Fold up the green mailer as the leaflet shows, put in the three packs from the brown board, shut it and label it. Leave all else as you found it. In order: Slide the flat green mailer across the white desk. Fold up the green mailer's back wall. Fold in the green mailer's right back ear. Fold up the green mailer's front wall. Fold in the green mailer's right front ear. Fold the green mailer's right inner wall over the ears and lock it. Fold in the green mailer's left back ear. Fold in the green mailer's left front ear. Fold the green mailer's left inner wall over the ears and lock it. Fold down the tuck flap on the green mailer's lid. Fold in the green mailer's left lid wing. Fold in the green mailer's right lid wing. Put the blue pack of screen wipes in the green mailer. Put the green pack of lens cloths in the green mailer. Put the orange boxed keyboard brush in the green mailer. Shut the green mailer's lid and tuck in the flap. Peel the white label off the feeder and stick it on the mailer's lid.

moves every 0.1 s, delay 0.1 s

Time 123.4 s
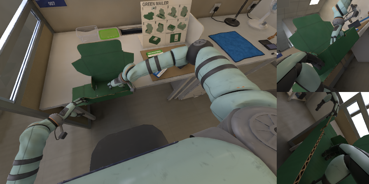C563 R472632325496598521401498487071t512497604i518581605m503581605e562557323 L431630292536588531485538409059t513497605i517425605m504425605e412610189 E484553

L527493530479484510500e522522560
Ri502499501 L535491521480487509500e525516559
L538491510482492508500i501498500e526511552
Rt509506500 L536491498484496506500
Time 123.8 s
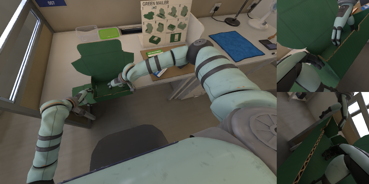C563 R472632324496598521401499487071t512497604i518581605m503581605e562557322 L440629302521597511500511401059t513497605i517426605m504424605e419617207 E484553

Ri501499501 L532491490486499505500
L522493489490501503500e515501518
Rt509506501 L510495491494501502500e501498510
Ri501498500 L497497496498501500500e486496503
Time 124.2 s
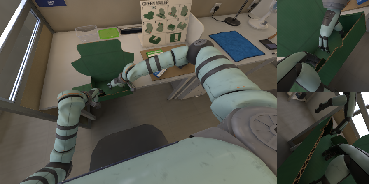C563 R472632324495598521401498487071t512498604i518582605m503581605e562557322 L453625299514599492504492400060t513497605i518423605m504424605e427619220 E484553

Ri501497500 L485498501503501498500e479495496
L470498505508502495500i500501500
L458497506512504493500
Ri501497501 L451498498514509490500
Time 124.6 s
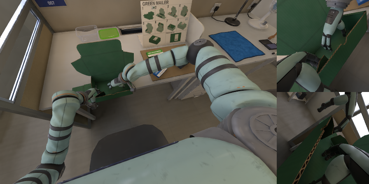C563 R472632324496598521401498487071t512498604i518582605m503581605e562557322 L444624300518598498501498400060t513497605i518423605m504424605e416615214 E484553

L451499490515514488500e470484456
L461497487513514491500
Ri500496501 L473495489509511494500
L487497494504506497500
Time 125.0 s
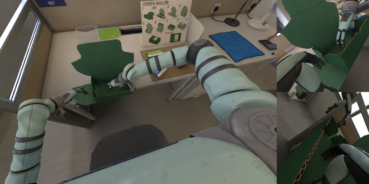C563 R472632324495598521401498486071t512497604i518581605m503581605e562557322 L426623297532594513484518403060t513497605i518424605m504424605e405609199 E484553

Rt510507502
hold
hold
Rt507505501i501498500
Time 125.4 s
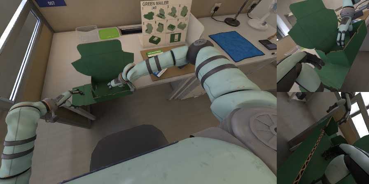C563 R472632324495598521401498486071t512497605i517581606m503581605e562557322 L424623296534593513481521404060t513497605i518424605m504424605e404609199 E484553

Rt502508501i500495501m500497500
Rt502516501i500491501m500495500
Rt502522501i500487501m501493500 L501500500
Rt502520501i501488501
Rt503516501i501489501m500499500
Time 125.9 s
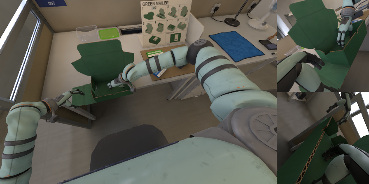C563 R472632324495598521401498487068t510498605i517581605m503576605e562557322 L424623296534593513481521404060t513497605i518424605m504424605e404609199 E484553

Rt503511501i501493501m500502500
Rt503507501i501495501m500503500
Rt503504500i501497500m500504500 L494500499503500500500
Rt503503500i501498500 L483502496508500500500
Rt503502500i501499500 L482504487511501499500
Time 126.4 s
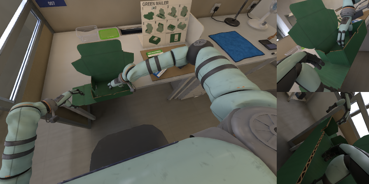C563 R472632324495598521401498487066t510500605i517579606m504577605e562557322 L423623296534593515481522404060t513497605i518424605m504424605e405609198 E484553

Rt503501500m500502500 L491505474512505497500e517501467
Ri501500500 L500506466512508495500e520500464
L505506463512509493500e520497465
Rt503501501 L512506471510507493500e522500474
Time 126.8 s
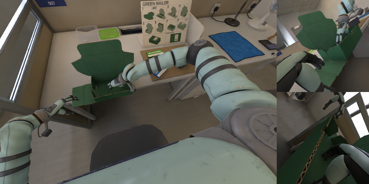C563 R472632324495598521401498487068t510499604i516579605m504580605e562557323 L419626284541586530475542413060t513497605i518424605m504424605e414608181 E484553

L521507487507503496500e526505487
L525507501504499498500
Rt503500500i501501500 L523506510502497499500
L515505517497494501500
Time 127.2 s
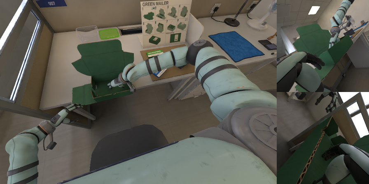C563 R472633324495598521401498487068t509499605i516579605m504580605e562558323 L427629280546581537475552418060t513497605i518424605m504424605e422611178 E484553

L503501526492491504500e502510521
L500499533487488507500e498511531
L507497537483486509500e501513541
L517495535481485510500e509514549
